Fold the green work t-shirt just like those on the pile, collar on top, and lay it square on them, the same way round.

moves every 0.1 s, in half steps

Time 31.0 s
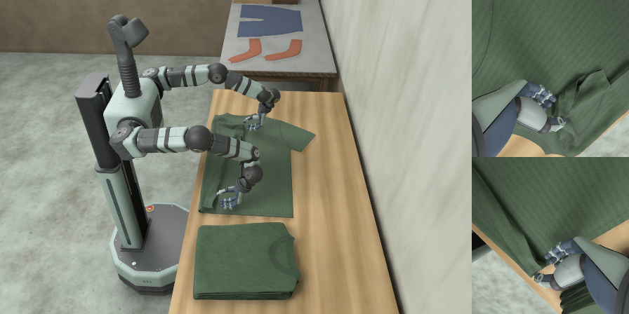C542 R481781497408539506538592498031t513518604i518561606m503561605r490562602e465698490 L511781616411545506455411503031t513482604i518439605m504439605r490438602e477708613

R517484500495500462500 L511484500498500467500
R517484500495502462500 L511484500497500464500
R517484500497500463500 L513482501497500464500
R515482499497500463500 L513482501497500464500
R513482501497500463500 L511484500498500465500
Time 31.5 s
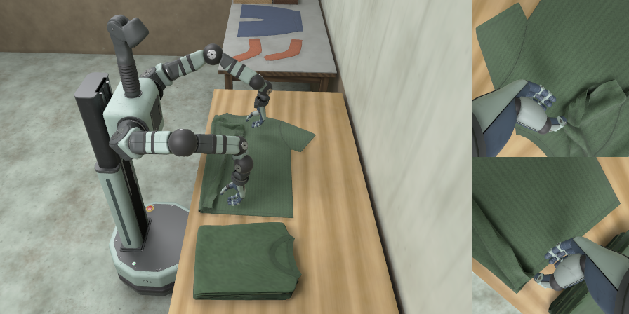C542 R487778497427568505568573495031t513518604i518561606m503561605r490562602e454689475 L515778615429571505430429505031t513482604i518439605m504439605r490438602e472692626

R511482500497500464500 L509484499498500465500
R509482499498500465500 L507482498498500467500
R507482498498500467500 L504482500495500468500
R504484500498500467500 L504484500497500469500
R502484501497500469500 L502484501498500471500e478488541
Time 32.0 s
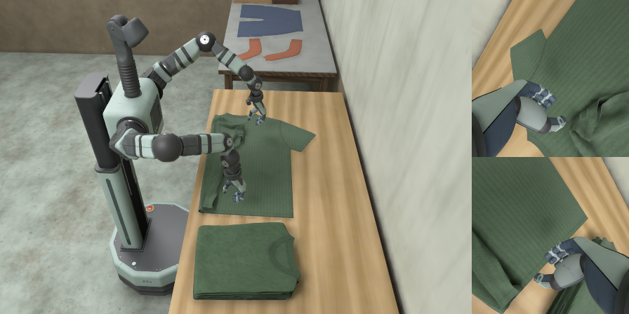C542 R490774497451587504587549494031t513518604i518561606m503561605r490562602e444685465 L518774615453588504412453506031t513482604i518439605m504439605r490438602e465683639

R500484500498500471500 L502484501497500473500
R500484500497500473500 L500486500497500475500
R497486501499500476500 L500488500498500478500
R497488501499500480500 L497488501499500480500
R498490499498500484500 L497490501498500484500
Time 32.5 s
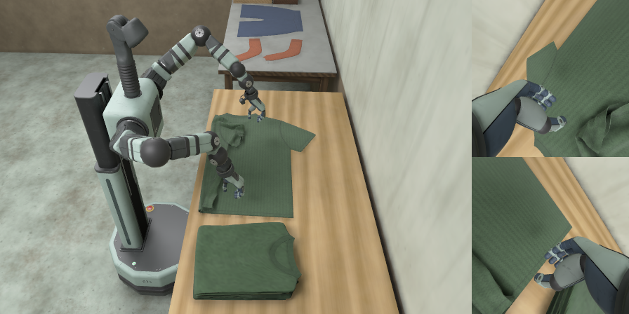C542 R491771497472596502596529494031t513518604i518561606m503561605r490562602e436685458 L519771615472596502404472507031t513482604i518439605m504439605r490438602e459680647

R498494499497500490500 L497494501
R497498501
hold
hold
L497498501501500498500
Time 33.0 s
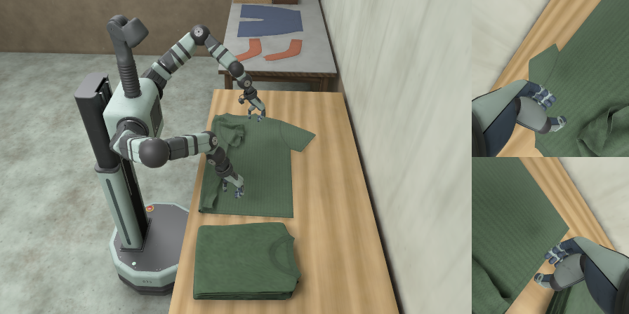C542 R491771497474597502596526493031t513518604i518561606m503561605r490562602e435684458 L519771615474596502404474507031t513482604i518439605m504439605r490438602e458680649

hold
R495498502t500497500i500503500m500503500r500503500 L491498501500500500500t500504500i500496500m500496500r500496500
R488498508500500504500t500493500i500507500m500507500r500507500 L483500500t500508500i500492500m500492500r500493500
R480500512502500507500t500490500i500510500m500510500r500510500 L472500500501500503500t500511500i500490500m500490500r500490500
R476500517501500509500t500489500i500511500m500511500r500511500 L465500502t500512500i500489500m500489500r500489500
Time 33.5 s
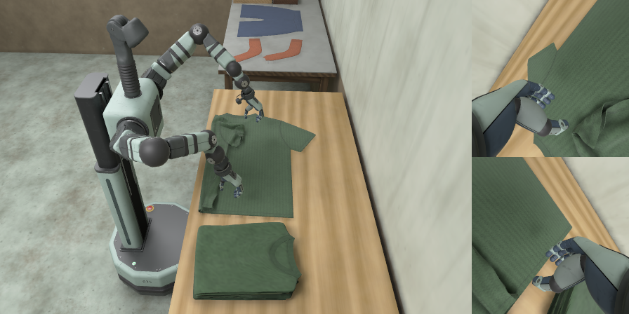C542 R489771498471596502596529494042t513512605i518567606m503567605r489568602e435684458 L516771615474596502404474507044t513489604i518432605m504432605r490432603e457679650

R474498518501500509500t500488500i500511500m500511500r500511500 L461500502499500502500t500512500i500489500m500489500r500488500
R469498518502500511500t500488500i500511500m500511500r500511500e507500505 L459500501499500504500t500512500i500488500m500488500r500488500
R465500519502500511500t500488500i500509500m500511500r500510500 L454500502500500504500t500512500i500489500m500488500r500489499
R461500519501502513500t500489499i500511499m500512500r500511500 L450502502t500511499i500489499m500489500r500491499
R459500518501500513500t500492499r500507500 L448502501501500503500i500494499r500493500
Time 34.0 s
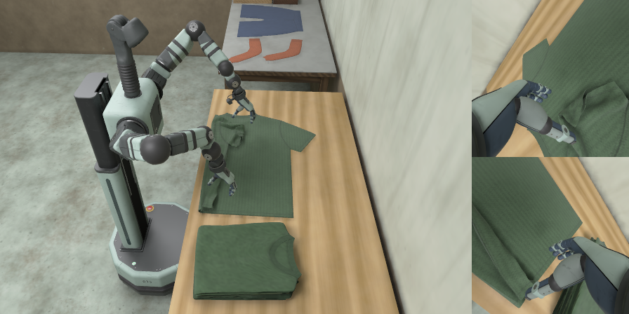C542 R480771503461592503592540493081t512493604i518586605m503586606r489586602e436683460 L504772615471596502405471507081t513508604i518412605m504413605r489414602e453677654

R455500517501500515500i500505499r500506500 L447504503500500504500i500497499m500496500r500495500
R453500516501500515500 L448504501500500504500
R451500516501500515500 L447506503500500504500
R450500513501500513500 L447506503500500504500
R449500510501500513500 L447506503500500504500e488504519
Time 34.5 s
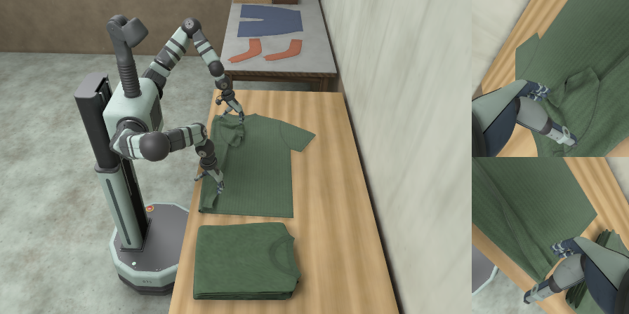C542 R467771507449586504586551494081t512490603i518589604m503589606r489591602e436681461 L490773616467594503406467507081t513510603i518411604m504411605r489410602e448676658

R448502508501500513500 L447510503
R446504507502500511500 L445514504499500502500
R447510505502500507500 L451520505
R447522505500500504500e500516489 L463526503
R455530504 L476532501
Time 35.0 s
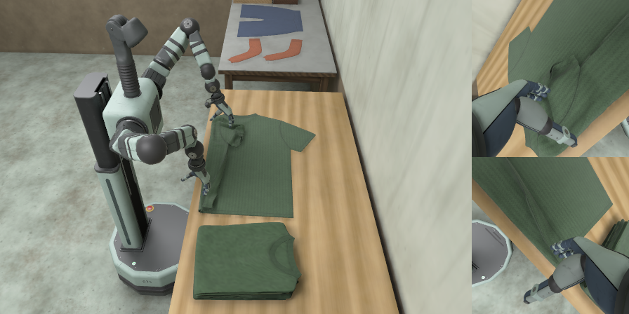C542 R453774508443582504582557494081t512490603i518589604m503589606r489591602e434682459 L478778616466594502406466507081t513510603i518411604m504411605r489410602e446678662

R473536503 L487534499
R489536500 L494536500
R496536500 L497534501
R497528501 L497524501
L497510501
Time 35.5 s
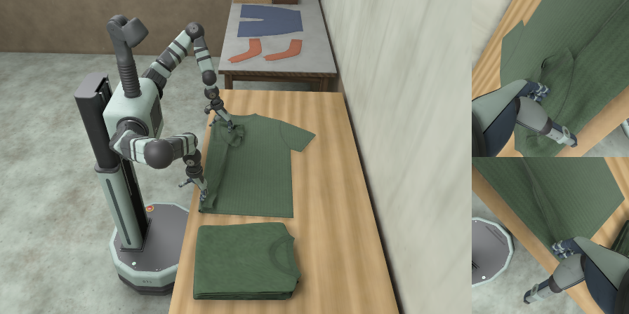C542 R451783508442582504581558494081t512490603i518589604m503589606r489591602e439687459 L477786617466594502406466507081t513510603i518411604m504411605r489410602e451682661

R498502499
hold
hold
hold
hold
R500500500 L503500499
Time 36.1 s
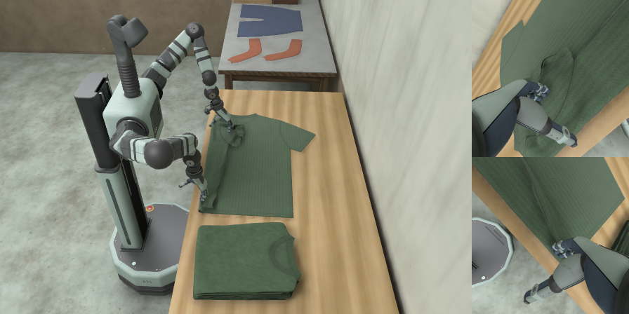C542 R451783508443582504582558494081t512490603i518589604m503589606r489591602e439687459 L477786617466594502406466507081t513510603i518411604m504411605r489410602e451683661

hold
L500498500
hold
hold
R503500499 L504500500
R509502499 L513502499
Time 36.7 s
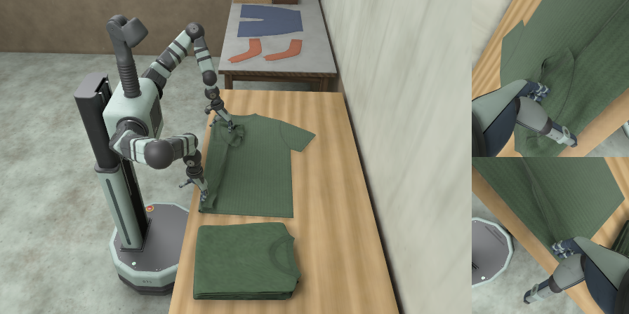C542 R451783508443582504582557494081t512490603i518589604m503589606r489591602e439687459 L478786617466594502406466507081t513510603i518411604m504411605r489410602e451683661

R513504499 L520502499
R518502498 L522502498
R520500499m500501500 L525500497
R520500499 L527498497
R522500498m500501499 L529498498
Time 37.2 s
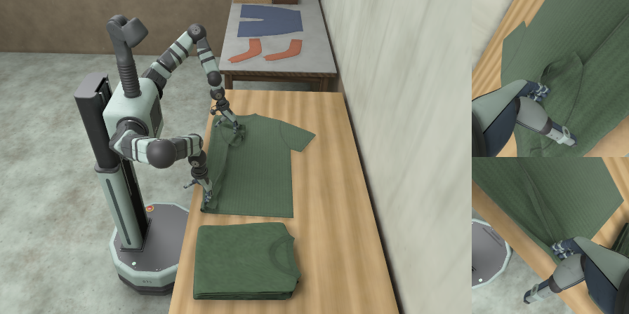C542 R456784508443582504582558494081t512490603i518589604m503589606r489590602e441687460 L485787616466594502406466507081t513510603i518411604m504411605r489410602e454683659

R524500499 L531500497
R524500499m500501499 L531500497
R522500498m500501500 L531498497
R522498498 L530498499
R522498498 L529498498
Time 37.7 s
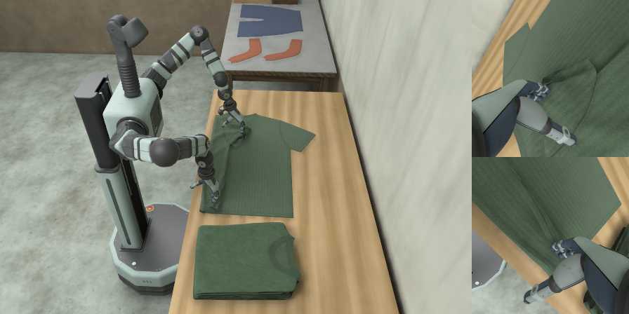C542 R463784507443582504582558494081t512490603i518589604m503590605r489590602e442687462 L493787615466594502406466507081t513510603i518411604m504411605r489410602e456684656

R520498497 L527498497
R518500498 L524498499
R515500499m500499500 L520498499
R513500499e508508501 L514500497
L507500498e508508497
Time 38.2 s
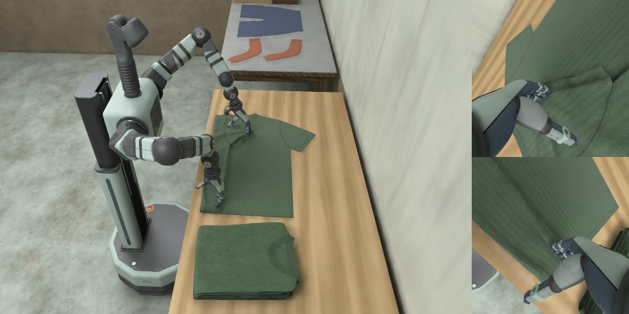C542 R468784507443582504582558494081t512490603i518589604m503590605r489590602e444688463 L500787615466594502406466507081t513510603i518411604m504411605r489410602e459685653

Le504508501
R497498501
L497498501
hold
hold
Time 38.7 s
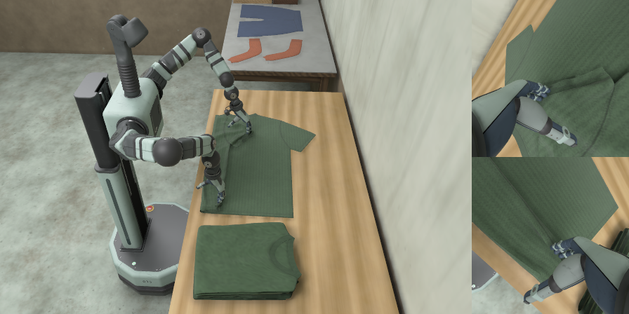C542 R468784507443582504582558494081t512490603i518589604m503589605r489590602e444688463 L500787615466594502406466507081t513510603i518411604m504411605r489410602e459685654

R511498498 L511494500
R525498497 L524488499
R531496497500500496500 L529484496501500498500
R531492497498500493500 L527482497500500496500
R527486496500500489500 L524476499499500491500
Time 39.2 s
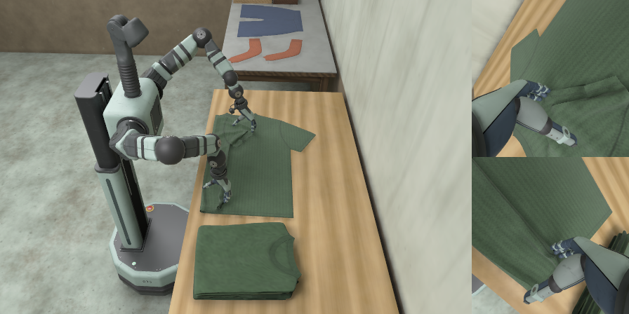C542 R476783506445584504583555494081t512490603i518589604m503589605r489590602e446688464 L507784614468595502406468507081t513510603i518411604m504411605r489410602e460685652

R524482494499500485500 L525472501498500489500
R524480494498500482500 L528474500498500489500
R522482493498500484500 L528482500500500489500
R515488495499500491500 L517492500
L506498500
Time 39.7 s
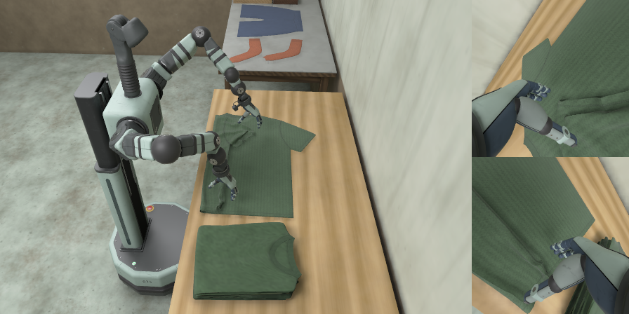C542 R481779505455589503589545494081t512490603i518589604m503589605r489590602e443686463 L513779614476597502403476507081t513510603i518411604m504411605r489410602e459683651

hold
hold
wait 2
L496498500
hold
hold
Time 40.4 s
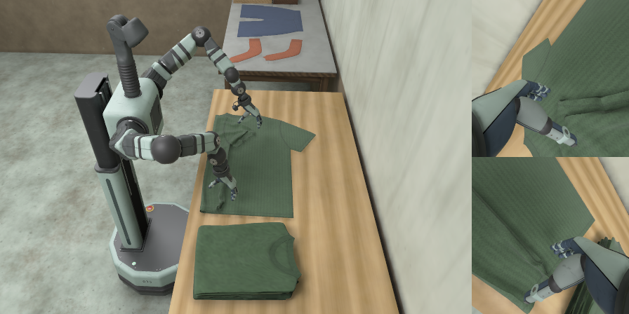C542 R481779505455589503589545494081t512490603i518589604m503589605r489590602e443686463 L513779614476597502403476507081t513510603i518411604m504411605r489410602e459683651

hold
R514498497500500494500t500508501i500497501m500496500r500496500 L515500499500500496500t500497501i500507501m500503500r500504500
R529498492499500487500t500511501i500493501m500492500r500493500 L534500500498500493500t500494501i500511501m500507500r500507500
R537500488499500485500t500513501i500490501m500489500r500490500 L546500498498500493500t500491501i500513501m500510500r500510500
R539500487499500487500t500512500i500490500m500489500r500490500 L548498497499500491500t500489500i500511500m500511500r500510500
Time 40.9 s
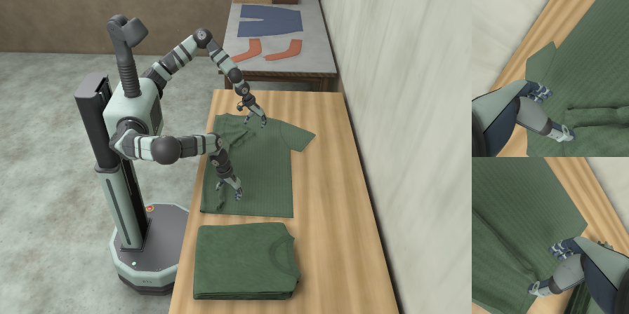C542 R487779504462592503592539494069t513500604i518582606m503582605r489584602e443687463 L519780614479598501402479507073t513505605i518422605m504417605r489417602e461684650

R541498488499500485500t500512500i500490500m500489500r500489500 L548498499501500492500t500489500i500511500m500511500r500511500
R541498488498500484500t500512500i500490500m500489500r500489500 L549498500499500491500t500489500i500511500m500511500r500511500
R541500488498500484500t500506500i500489500m500489500r500489500 L550502498499500491500t500489500i500505500m500511500r500511500
R543502489498500484500t500506500i500490500m500493500r500489500e509516499 L552502499499500491500t500489500i500505500m500511500r500510500
R544502487499500485500i500496500m500495500r500495500 L554502499498500493500t500496500i500504500m500505500r500505500
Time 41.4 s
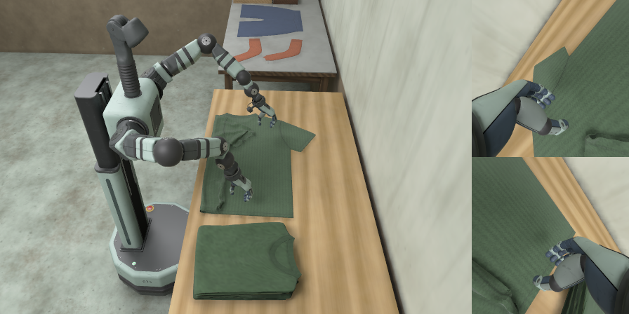C542 R500780500476597502597524493038t513514605i518565606m504566605r489565603e445689463 L535780614487599501401487507040t513487605i518435605m504435606r489435602e465688645

R544502487499500485500t500499500m500499500r500496500 L555502497498500493500t500497500m500504500r500504500
R542504486499500487500t501507499i500495499m500497500 L555504497499500491500
R542506486499500487500t501500500i500498500m500499500 L555506497501500492500t501489498i500506499m500504499
R542506486499500487500t500505500i500497500m500499500 L554508499501500492500t500498500i500501500m500501500
R539508487499500487500t499498500i500501500m500499500 L552508499498500493500i500499500
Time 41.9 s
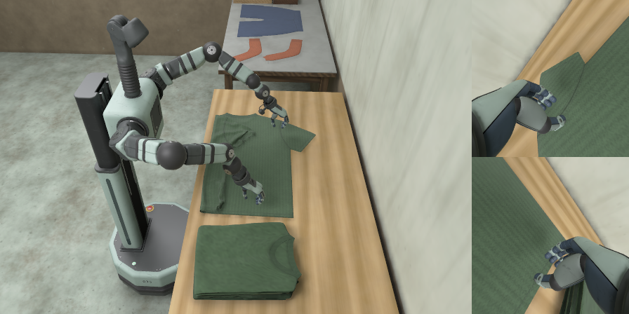C542 R513782496488599501599512493032t513518604i518562605m504563605r489563603e447692463 L550782614494600501400494508029t513481604i518440605m504439605r490437602e471695638

R539508487499500487500 L550508498498498493500
R537508488499500487500t500498500 L546508498500498494500
R532508489500500489500 L544508498500500494500
R530510490499500491500 L541508499500500494500
R527508491499500491500 L534508500500500496500
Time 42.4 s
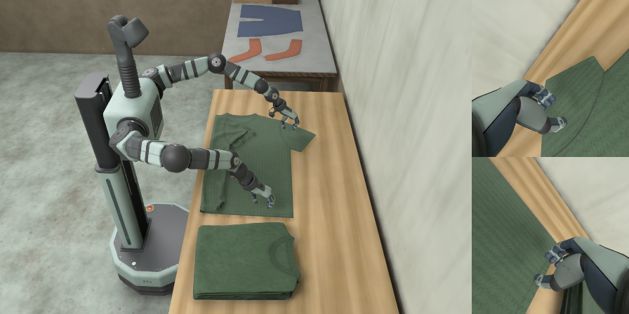C542 R522784494497600500600503493034t513516604i518563605m504562605r489563603e449696464 L562784613498600501400498507033t513484605i518438605m504438605r490437602e475705631

R522506493498500493500 L528506500500500496500
R512502496500500496500 L515502499
hold
hold
hold
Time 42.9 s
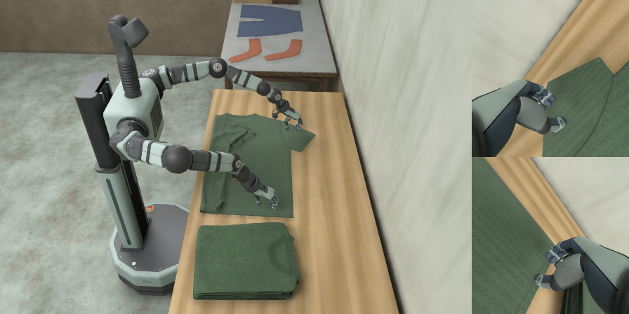C542 R525785493500600500600500493034t513516604i518563605m504562605r489563603e450697464 L566785613500600500400500507033t513484605i518438605m504438605r490437602e477709628

L497498501
hold
B503500500
B512500499
B524500498
B535500498
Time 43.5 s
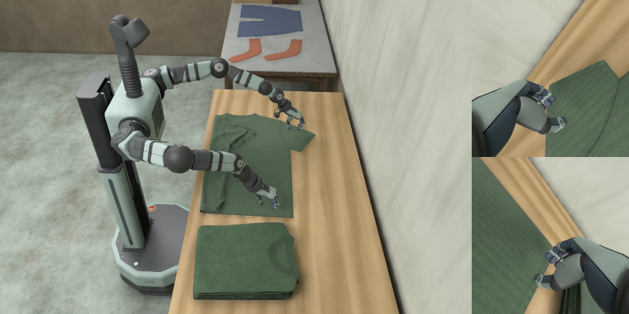C542 R528785492500600500600500493034t513516604i518563605m504562605r489563603e455697464 L570784612501600500400501507033t513484605i518438605m504438605r490437602e482710627

B540499498
B538499498
B531500498
B519500499
hold
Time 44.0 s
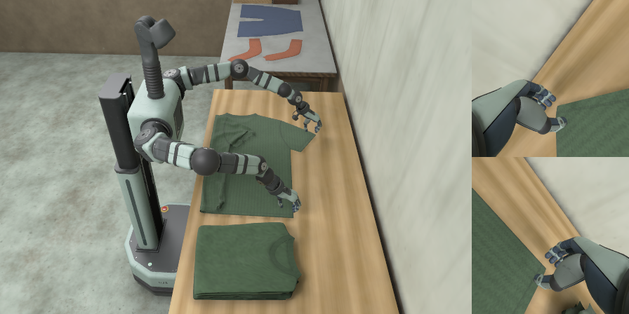C542 R547786489499600500600501492034t513516604i518563605m504562605r489563603e471697462 L590786609500600500400499508033t513484605i518438605m504438605r490437602e499709625

hold
hold
hold
hold
hold
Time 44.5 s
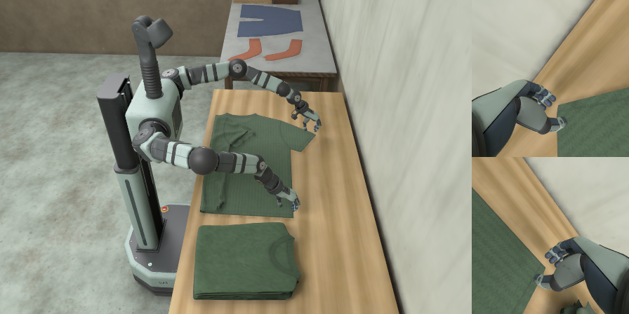C542 R546785490500600500600500492034t513516604i518563605m504562605r489563603e471697462 L589785609500600500400500508033t513484605i518438605m504438605r490437602e499709625

hold
hold
hold
hold
R499504502 L497504501
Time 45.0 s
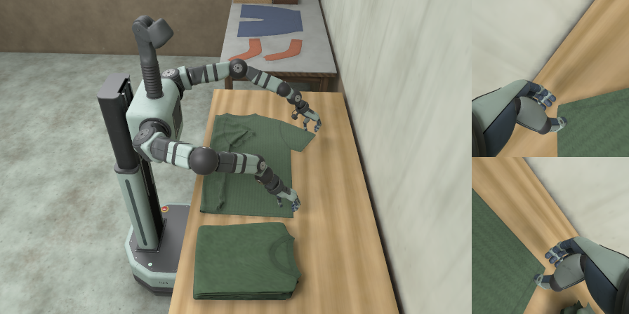C542 R546785490500600500600500492034t513516604i518563605m504562605r489563603e471697462 L589785609500600500400500508033t513484605i518438605m504438605r490437602e499709625

R497510501 L496510500
R497514501 L495512502
R497514501 L495514502
R497516501 L495516502
R497518501 L495518502
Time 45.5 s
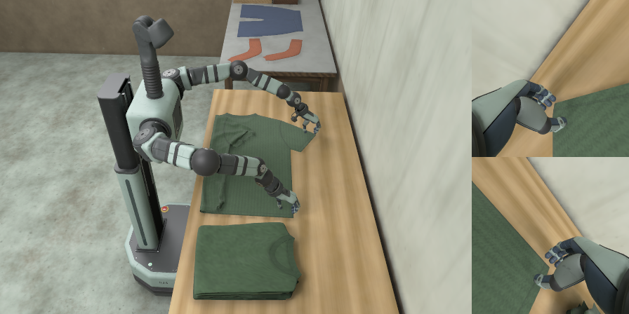C542 R546789490500600500600500492034t513516604i518563605m504562605r489563603e472699462 L588789610500600500400500508033t513484605i518438605m504438605r490437602e499711625

R497518501 L495518502500498500500
R498516499 L495516502
R498514499500498500500 L496512500
R497512501 L496510500
hold
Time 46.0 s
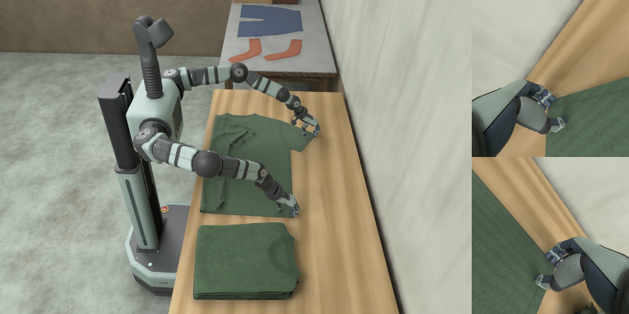C542 R546793490500600500600500493034t513516604i518563605m504562605r489563603e473701463 L588793610500600500400500507033t513484605i518438605m504438605r490437602e500714624

hold
R497502501 L497504503
R497504501 L497504501m499499500
hold
hold
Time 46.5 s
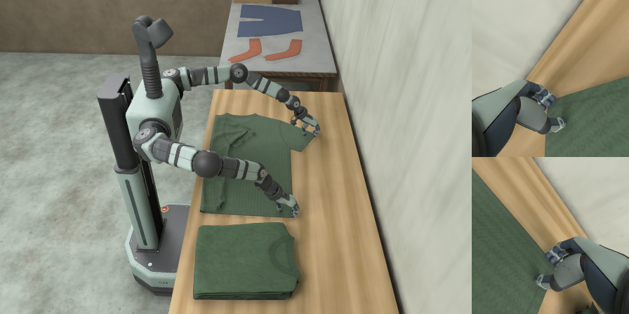C542 R546794490500600500600500493033t512517604i518563605m504562605r489563603e474702463 L588793610500600500400500507034t513484605i518438605m503438605r490437602e500714624

Rt500501500i500499500m500499500r500498500 Lt500498500i500501500m500502500r500502500
Rt500504500i500496500m500496500r500494500 Lt500495500i500504500m500505500r500505500
Lr500505500
Ri500496500m500496500r500494500 Lt500495500i500504500m500505500r500505500
Rt501504500i500496500m500496500r500494500 Lt500495500i500504500m500505500r500505500
Rt501504500i500496500m500496500r500494500 Lt500495500i500504500m500505500r500505500
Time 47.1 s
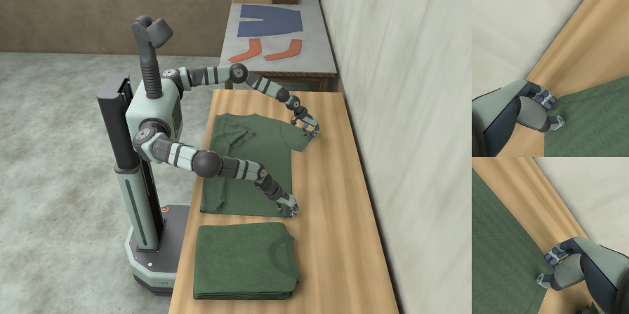C542 R546794490500600500600500493027t512519604i518558605m504558605r489556603e474702463 L588793610500600500400500507026t513480605i518442605m503443605r490443602e500715624

Rt501504500i500496500m500496500r500494500 Lt500494500i500504500m500505500r500505500
Rt500505500i500496500m500496500r500494500 Lt500494500i500504500m500505500r500505500
Rt500505500i500496500m500496500r500494499 Lt500493500i500504500m500505500r500505500
Rt500506500i500495500m500496500r500494499 Lt500493499i500504500m500505500r500505500
Rt500506500i500495500m500496500r500494500 Lt500492499i500505500m500506500r500505500
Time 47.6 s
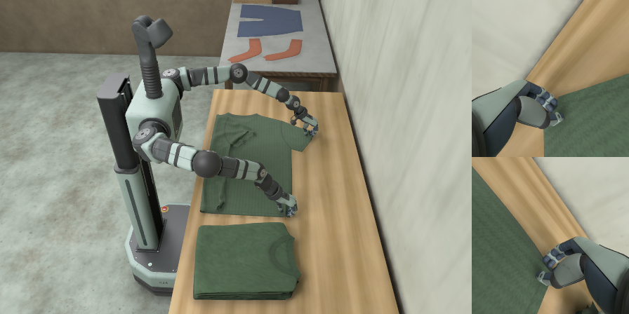C542 R546794490500600500600500493017t512522605i518552605m504551605r489546602e474702463 L588793610500600500400500507012t512474605i518448605m503451606r490451602e500715624

Rt501506500i500495500m500496500r500495500 Lt500492499i500505500m500506500r500506500
Rt501507500i500495500m500496500r500495500 Li500505500m500506500r500506500
Rt501507499i500495500m500495500r500495500 Lt500494500i500505500m500506500r500506500
Rt500508499i500495500m500495500 Lt500494500i500505500m500506500r500506500
Rt500508499i500494499m500495500 Lt500493500i500505500
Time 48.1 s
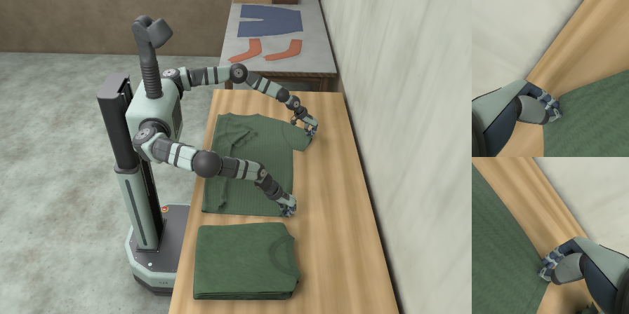C542 R546793490500600500600500493004t512529605i518545606m504545605r489539603e474702463 L588793610500600500400500507000t512469606i518455606m503459606r489460603e500715624

Ri500494499m500495500 Li500506499
Rt500501499i500494498m500495500 Lt500496498i500506498
Rt500504499i500497499m500498499 Lt502480493i499510496m501506496
Rt502518494i499491496m500496497 Lt503467486i498517492m502510494
Rt504530487i498485493m500493495 Lt505457477i497522488m502512492
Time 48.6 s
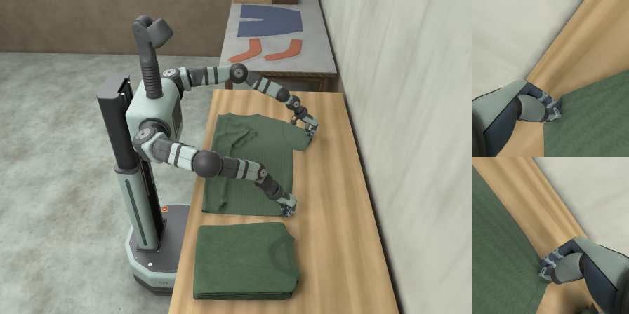C542 R546793490500600500600500493000t512529605i518542605m503542605r489538603e474702463 L588793610500600500400500507000t512468606i518456606m502461606r489462603e500715624

Rt505538480i497480490m501490494
hold
Ri498479489
Rt505536479i497478488m503490495
hold
hold
hold
Rt505536479
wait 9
L497504501
